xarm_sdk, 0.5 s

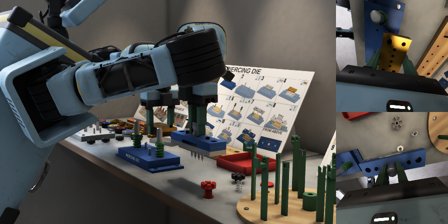R 436 -237 143, 1 0 -100, 8 -100 0, 24. L 460 34 96, -1 -1 -100, 100 7 -1, 56. Base. Camera -185 -1345 384, 43 89 -15, 90 -44 0
right.set_servo_cartesian([436.4, -236.7, 142.8, 179.9, -0.3, 4.5])
right.set_gripper_position(185)
left.set_servo_cartesian([460.4, 34.0, 96.0, -179.5, 0.5, 94.1])
left.set_gripper_position(432)
base.move(0.0, 0.0, 0.0)

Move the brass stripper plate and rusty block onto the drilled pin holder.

right.set_servo_cartesian([435.3, -236.3, 149.3, 179.8, -0.5, 4.5])
right.set_gripper_position(3)
left.set_servo_cartesian([583.8, 15.2, 103.9, -180.1, 0.3, 94.1])
left.set_gripper_position(355)
base.move(-0.2, 0.0, 0.0)
